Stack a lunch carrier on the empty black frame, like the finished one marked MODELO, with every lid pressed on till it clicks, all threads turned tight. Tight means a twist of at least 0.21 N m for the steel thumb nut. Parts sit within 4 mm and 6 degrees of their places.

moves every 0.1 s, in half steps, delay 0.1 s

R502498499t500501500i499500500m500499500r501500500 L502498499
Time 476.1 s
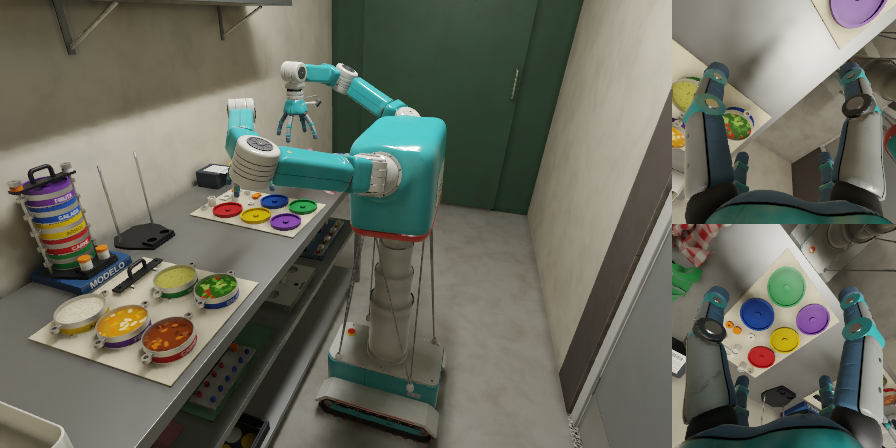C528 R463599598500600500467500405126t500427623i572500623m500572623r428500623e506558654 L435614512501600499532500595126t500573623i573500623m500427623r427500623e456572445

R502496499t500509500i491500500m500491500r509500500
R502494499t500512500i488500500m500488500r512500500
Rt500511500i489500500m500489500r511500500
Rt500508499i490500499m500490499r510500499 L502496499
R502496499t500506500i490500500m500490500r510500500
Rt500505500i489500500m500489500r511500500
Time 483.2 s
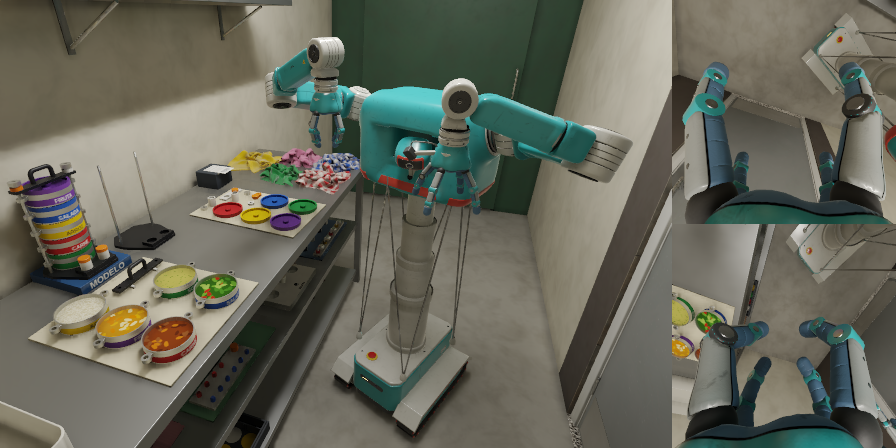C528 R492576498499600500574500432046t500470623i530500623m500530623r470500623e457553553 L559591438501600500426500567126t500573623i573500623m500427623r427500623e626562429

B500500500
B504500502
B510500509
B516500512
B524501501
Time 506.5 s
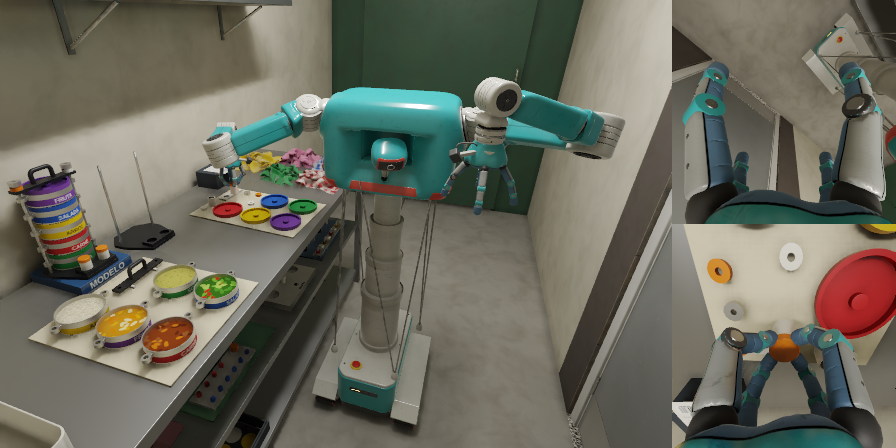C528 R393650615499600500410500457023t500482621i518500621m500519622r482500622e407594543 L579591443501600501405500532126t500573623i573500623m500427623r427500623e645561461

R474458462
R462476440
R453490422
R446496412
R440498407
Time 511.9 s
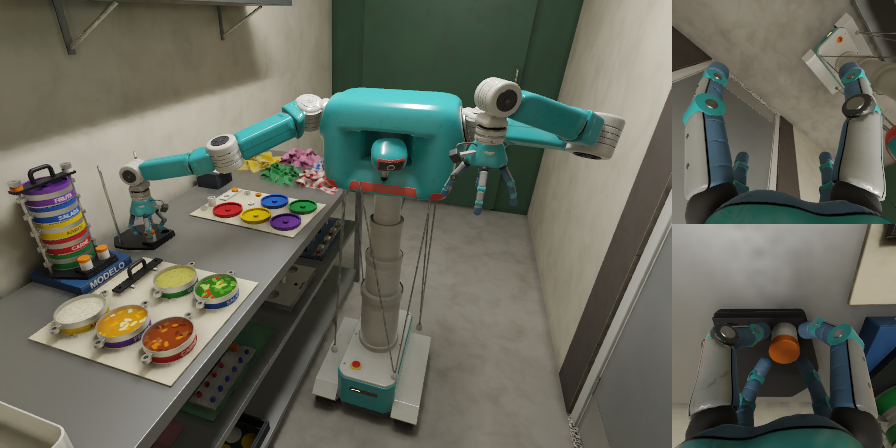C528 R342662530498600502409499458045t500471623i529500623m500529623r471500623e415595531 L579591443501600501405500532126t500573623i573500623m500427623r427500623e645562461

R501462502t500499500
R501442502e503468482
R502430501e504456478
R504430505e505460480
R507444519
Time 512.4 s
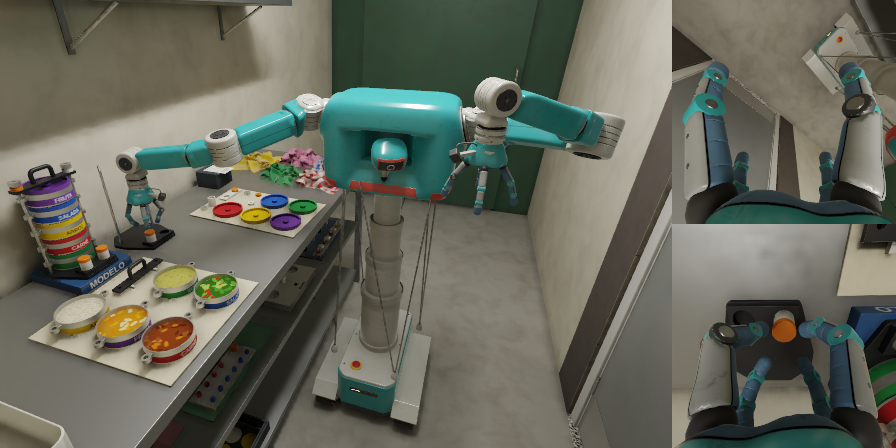C528 R342649530498600502409499458046t500470623i529500623m500530624r471500623e416586526 L579591443501600501405500532126t500573623i573500623m500427623r427500623e645562461

R514460535
R523478558
R531492579
R539498593
R541498601e505504496
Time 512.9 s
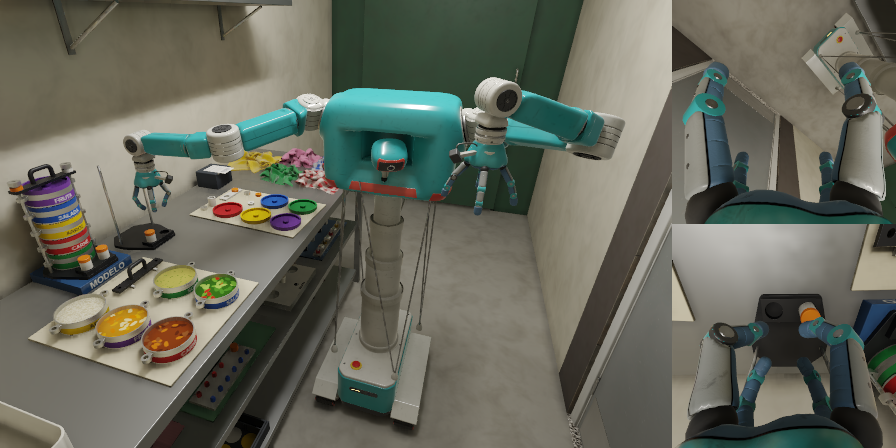C528 R348642545498600502409499458046t500470623i529500623m500530624r471500623e419585522 L579591443501600501405500532126t500573623i573500623m500427623r427500623e645562461

R542498604e495502505
R543498606e491504511
R542498604499500498500
R542496604
R544498604
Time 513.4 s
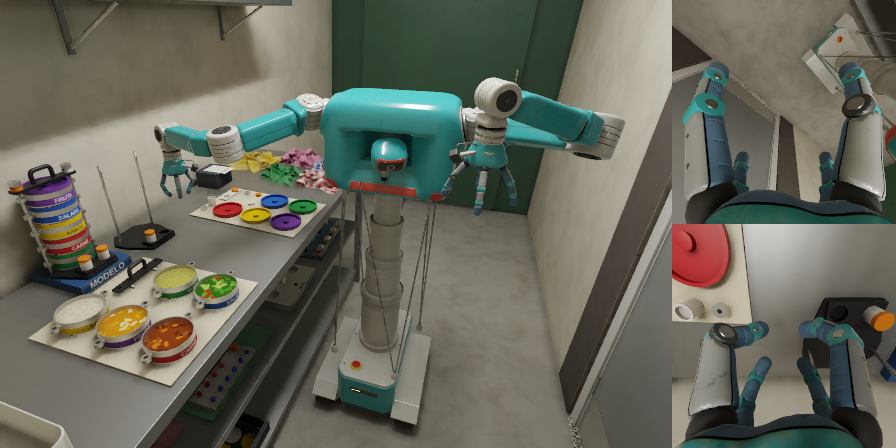C528 R361642575499600501409499458046t500470623i529500623m500530624r471500623e416587526 L579591443501600501405500532126t500573623i573500623m500427623r427500623e645562461

R544498604
R542498604500498500500
R542498604
R544498604e468502555
R544496602499500498500
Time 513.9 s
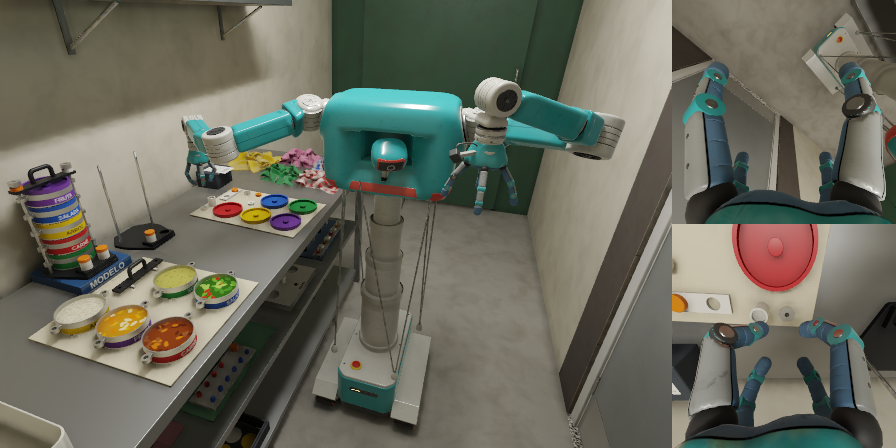C528 R374642603499600501409499458046t500470623i529500623m500530624r471500623e409589538 L579591443501600501405500532126t500573623i573500623m500427623r427500623e645562461

R542496604
R542498604
R541498599
R538500589502498499500
R529512571
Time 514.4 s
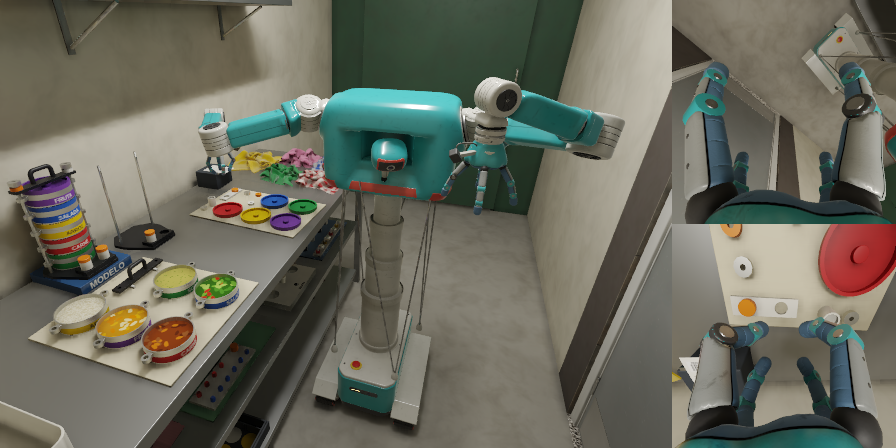C528 R384642628499600500410500457046t500470623i529500623m500530624r471500623e401591558 L579591443501600501405500532126t500573623i573500623m500427623r427500623e645562461

R521528550
R511546530
R506560515
R504554505
R501540502
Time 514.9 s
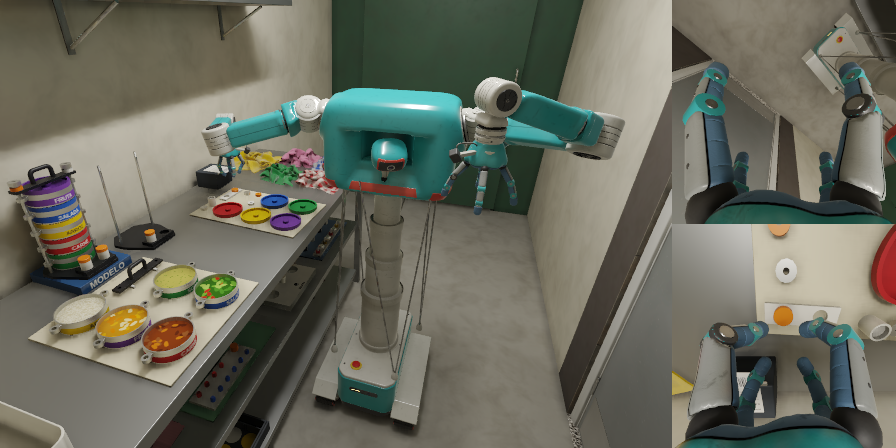C528 R388653637500600501410500457046t500470623i529500623m500530624r471500623e401596566 L579591443501600501405500532126t500573623i573500623m500427623r427500623e645562461

R500520500
hold
hold
hold
hold
R501512502
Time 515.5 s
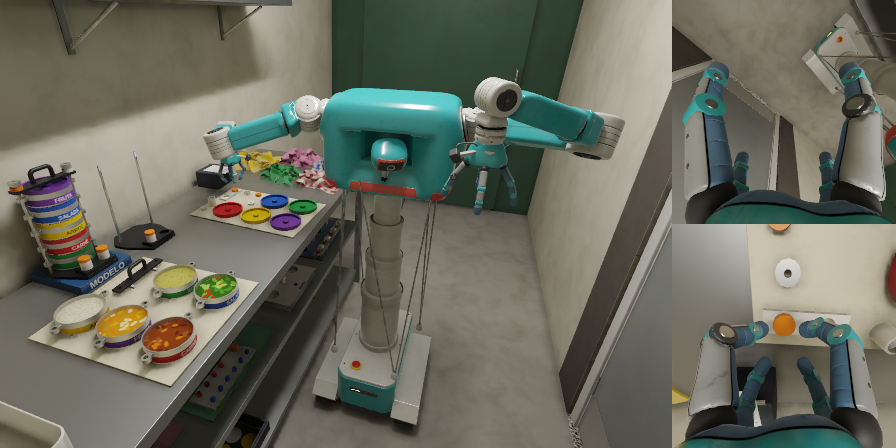C528 R388657637499600501410500457046t500470623i529500623m500530624r471500623e402597566 L579591443501600501405500532126t500573623i573500623m500427623r427500623e645562461

R501526502
R502538499e509528504
R502544499e516544504
R502538501e516544504
R501526502e511532503
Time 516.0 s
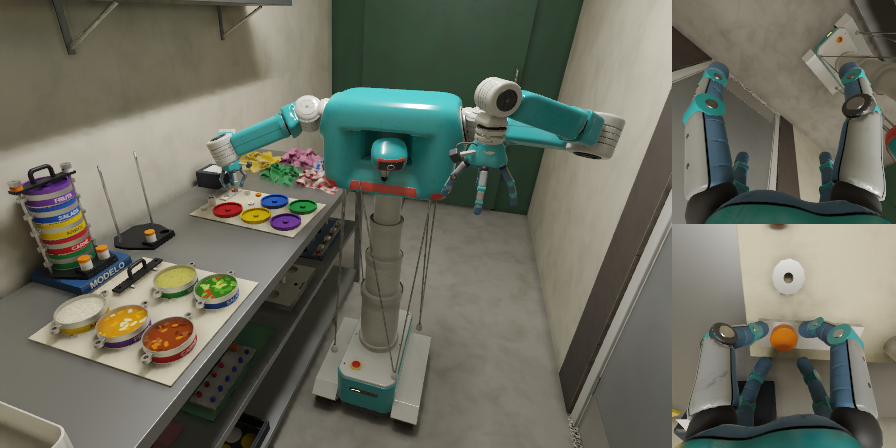C528 R388668637500600501410500457046t500470623i529500623m500530624r471500623e404605566 L579592443501600501405500532126t500573623i573500623m500427623r427500623e645562461

R501512502e507516502
hold
hold
Rt500504501i496500500m500495500r505500500
Rt500511501i488500500m500487500r512500500
Rt500512500i488500500m500495500r512500500
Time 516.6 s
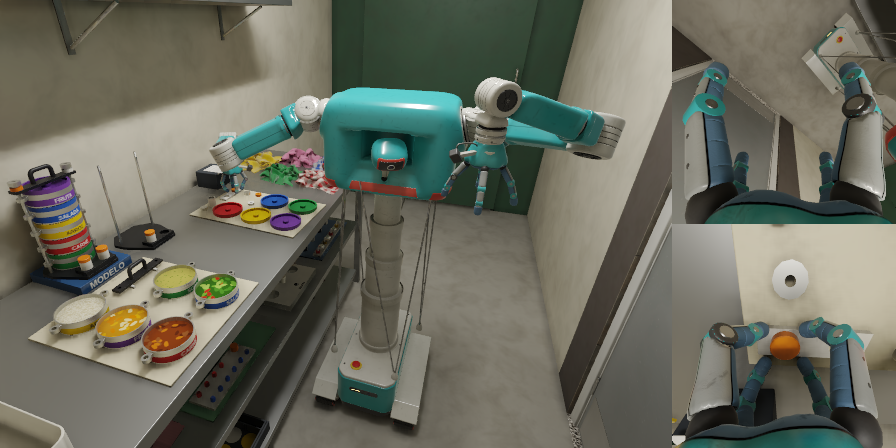C528 R388668638500600502410500457044t500472623i529500623m500530624r472500623e405607567 L579591443501600501405500532126t500573623i573500623m500427623r427500623e645562461

Rt500514499i500500499m500499498r513500499
Rt500505497i486500494m500484494r508500496
Rt500516490i468500482m500466482r524500484
Rt500525479i455500466m500453466r536500468
Rt500527479i452500462m500450461r537500466
